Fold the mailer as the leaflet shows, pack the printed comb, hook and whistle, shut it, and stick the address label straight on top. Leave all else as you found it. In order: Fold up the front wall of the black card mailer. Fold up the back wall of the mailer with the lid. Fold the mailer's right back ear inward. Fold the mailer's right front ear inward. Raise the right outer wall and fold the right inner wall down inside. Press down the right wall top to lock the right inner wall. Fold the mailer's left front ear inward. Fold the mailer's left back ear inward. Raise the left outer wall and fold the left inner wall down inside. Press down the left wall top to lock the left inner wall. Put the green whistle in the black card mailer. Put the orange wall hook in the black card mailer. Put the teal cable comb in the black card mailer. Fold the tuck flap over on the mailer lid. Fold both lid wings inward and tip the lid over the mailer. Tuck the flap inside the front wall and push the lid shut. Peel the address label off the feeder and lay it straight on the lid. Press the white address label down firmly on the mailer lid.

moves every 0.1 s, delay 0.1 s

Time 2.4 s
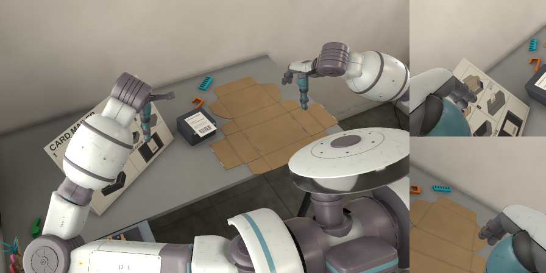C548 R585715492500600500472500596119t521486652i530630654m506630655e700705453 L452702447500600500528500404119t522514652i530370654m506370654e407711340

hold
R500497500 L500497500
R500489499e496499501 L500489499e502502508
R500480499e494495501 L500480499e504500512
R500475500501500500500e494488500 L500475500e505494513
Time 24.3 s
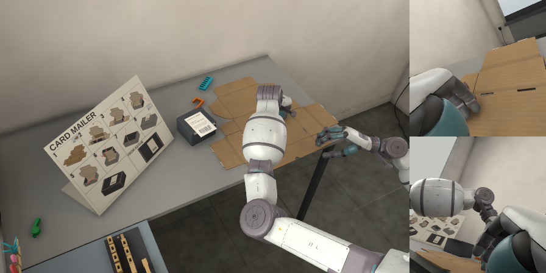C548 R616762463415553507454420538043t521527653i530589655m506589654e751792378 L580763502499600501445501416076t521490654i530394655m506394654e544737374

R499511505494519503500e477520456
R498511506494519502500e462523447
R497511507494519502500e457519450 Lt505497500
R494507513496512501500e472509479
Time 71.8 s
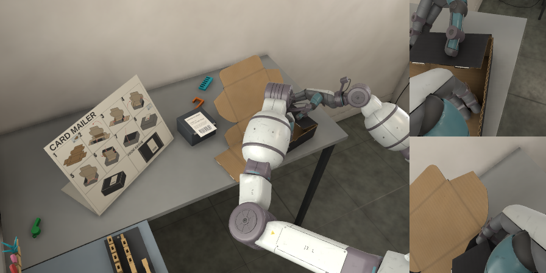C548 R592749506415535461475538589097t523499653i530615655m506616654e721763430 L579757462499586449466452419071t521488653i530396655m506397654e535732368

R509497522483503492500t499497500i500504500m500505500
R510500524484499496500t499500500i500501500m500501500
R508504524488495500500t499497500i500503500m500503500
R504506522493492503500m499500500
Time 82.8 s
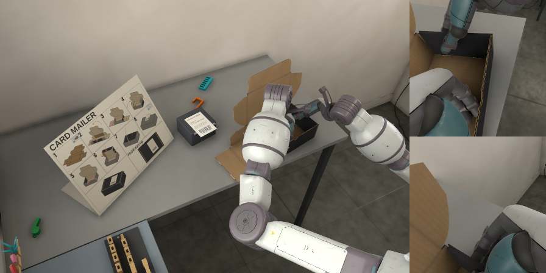C548 R599758504432569522555529578010t523542651i529572652m506573651e708770422 L579759463500586449465452420058t522483653i530404654m507407653e535732368

R500504501505508490500 Lt499499500
R499505501506509489500
R499505501505508491500t503527490i499485495m500497500
R500505502502504494500
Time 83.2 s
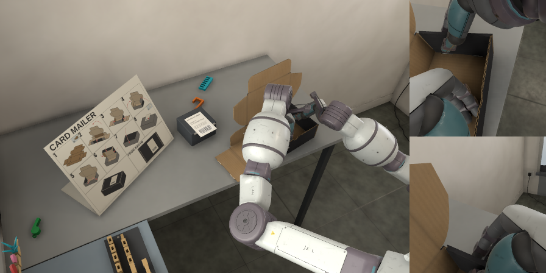C548 R599758504446575537568514572006t523546651i530572653m506572651e703768423 L579759463499586449465452420057t522483653i530404654m507407653e535732368

Ri499483494m500497500
R502506504499500499500i500482493m500497499
Rt503526490
Rt501515495i500490496m500499499
Rt500502499i499499499m500501500
Rt500500499i499501500
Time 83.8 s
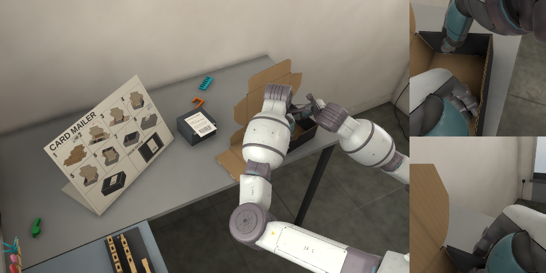C548 R599758504448576538569512571005t523545652i530571653m506570651e702768424 L579759463499586449465452420057t522483653i530404654m507407653e535732368

Rt500500499m500502500
Ri500502500
Ri500501500m500500501
hold
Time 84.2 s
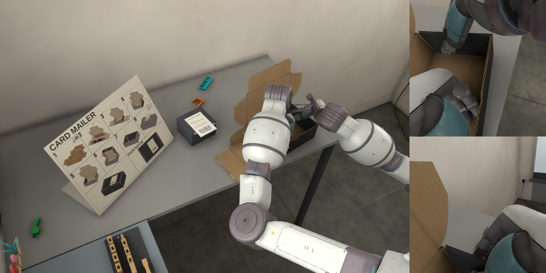C548 R600759504448576538569512571010t524542652i529573653m506572652e702768424 L579759463499586449465452420057t522483653i530404654m507407652e535732368

Rt499504499
hold
Rt499500500i500504501m500504500
Rt498496501i500506501m500507501
Rt497494501i501507501m500508502
Rt497494501i501505501m500506502
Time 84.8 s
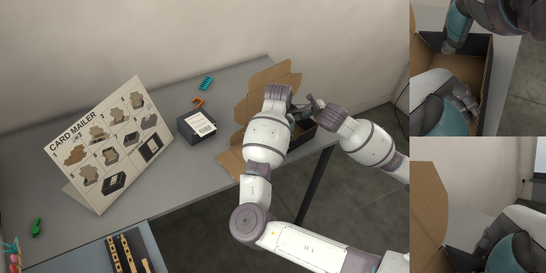C548 R600759504448577538569512571018t523539652i529577654m506576653e702768424 L579759463499586448465452420057t522483653i530404654m507407652e535732368

hold
Rt500498501m500502501
Ri500501500
Rt501500500
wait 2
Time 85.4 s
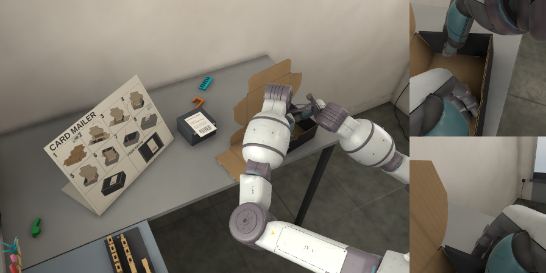C548 R600759505448577537569512571027t521534653i530582655m506581655e702768424 L579759463499586448465452420057t522483653i530404654m507407652e535732368

hold
hold
hold
R498501500
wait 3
R504483497500499500500t500497500i500503500m500503500e503495506
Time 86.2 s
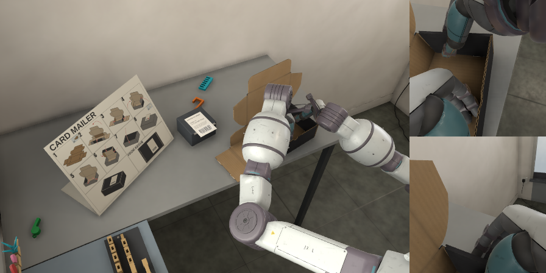C548 R600759504448577537569512571027t521534653i530582655m506581655e702768423 L579759463499586448465452420057t522483653i530404654m507407652e535732368

R509464493501497500500t500493500i500507500m500507500e506490511
R511455490504491498500t500490500i500509500m500510500e514487514
R509459489507484495500t500489500i500510500m500511500e523487515
R506468491508478490500i500507500e528483518
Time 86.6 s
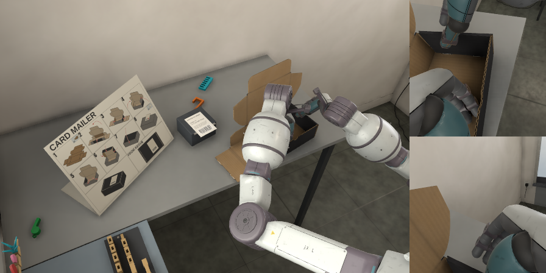C548 R603744501446576536562508578043t521526653i530589655m506590655e708763429 L579759463499586448465452420057t522483653i530404654m507407652e535732368

R503479494507474484500e528477521
R500488497505472479500e525472523
R498495499503472477500e520470523
R497500501502472476500e515470521
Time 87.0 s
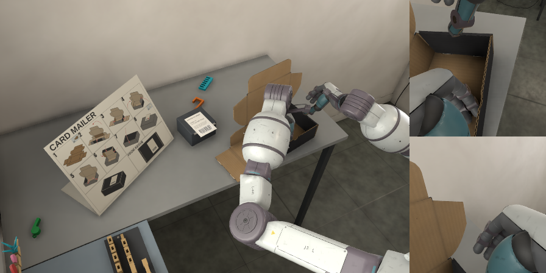C548 R605736498453584527534490593054t521521653i530595655m506595655e716755435 L579759463499586448465452420057t522483653i530404654m507407652e535732368

R496502502501472477500
R496504503499471478500
R496506503497470479500e505470517
R496507505495470479500e501470516
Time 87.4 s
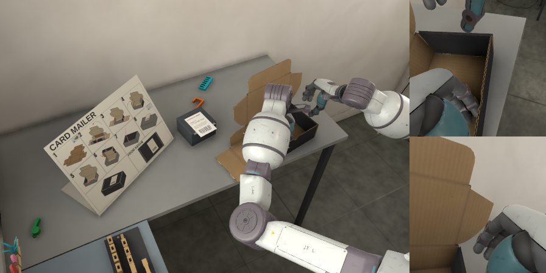C548 R604737497479597512483485597054t521521653i530595655m506595655e722740445 L579759463499586448465452420057t522483653i530404654m507407652e535732368

R495508505495472481500e496473513
R496506503496482489500
R498503502498493496500
hold
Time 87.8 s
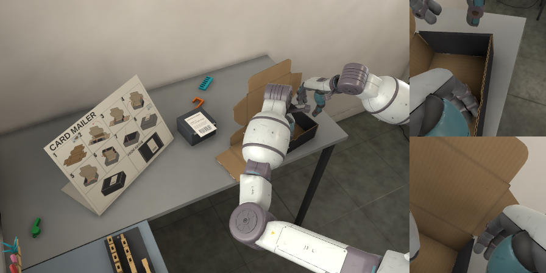C548 R604740497499600503451497587054t521521653i530595655m506595655e721732449 L579759463499586448465452420057t522483653i530404654m507407652e535732368

hold
R497504500
R495506499
R495508498
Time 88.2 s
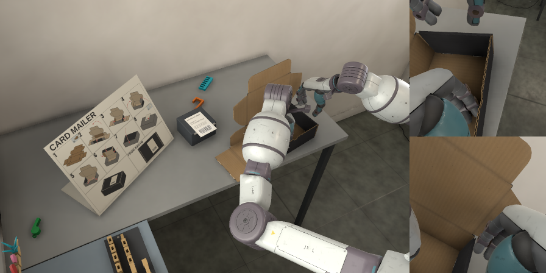C548 R603740497499600502450497587054t521521653i530595655m506595655e720733449 L579759463499586448465452420057t522483653i530404654m507407652e535732368

R496508498499500501500
R497510499
R498513501
R499515501
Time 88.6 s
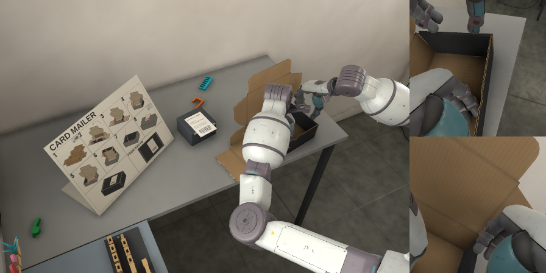C548 R602743497498600502450497587054t521521653i530595655m506595655e720734448 L579759463499586448465452420057t522483653i530404654m507407652e535732368

R499516501
R499520501
R499524501
R499525502t502499501
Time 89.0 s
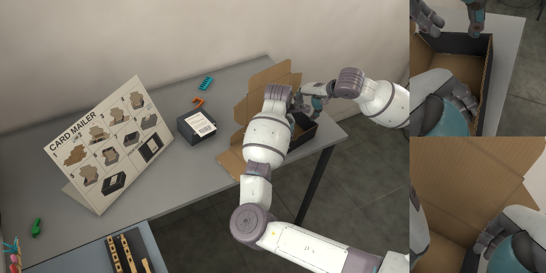C548 R602745496498600501450498587053t519522652i530595655m506595655e719736447 L579759462499586449465452420058t522483653i530403654m506406653e535732368

R498524502t504498502 Lt500499500i500501500
hold
Rt506497502
Rt507497502
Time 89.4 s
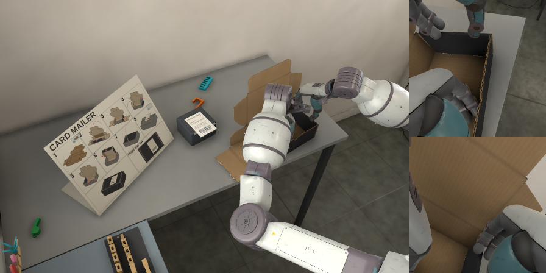C548 R601745496499600499450500587052t518523652i530595655m506595655e718735448 L579759462499586449465452420057t522483653i529404654m506406653e535732368

hold
Rt508496502
Rt508496502
Rt509496502
R499518502
R499511502t510495501
R499505501
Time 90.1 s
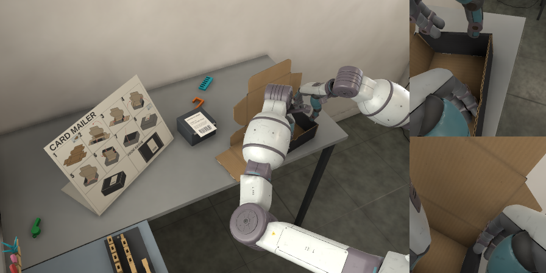C548 R602745496500600499450500587053t520522654i530595655m506595655e718735448 L579759463499586449465452420057t522483653i530405654m506407652e535732368

R499498500t510495501
R499492500e503496502 Lm499496502
R500487502501502502500t497501499m500499500e502493503
R501490506497508507500t493507499i500497500m500498500
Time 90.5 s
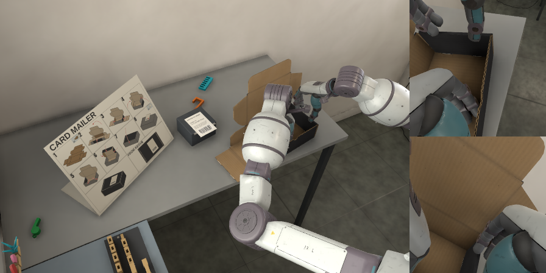C548 R601742496498600501451498587057t528518654i530595655m506595655e719734448 L579759463499586448465452420057t522483653i530405654m507408652e535732368

R502497510493514513500t493502499i500499500m500499500
R503501511490518516500t496502500i500499500m500499500
R504502511490519516500
R503502511490518516500
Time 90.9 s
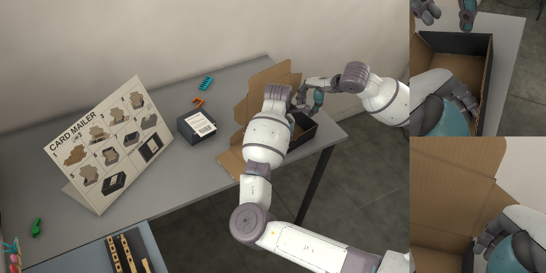C548 R602740500476597492473502596052t521521654i530593655m506594655e720740445 L579759463499586448465452420057t522483653i530405654m506408652e535732368

R503502511491518516500t500501500
R503502510491519516500
R502502509490518516500e501519489
R502503509490518516500
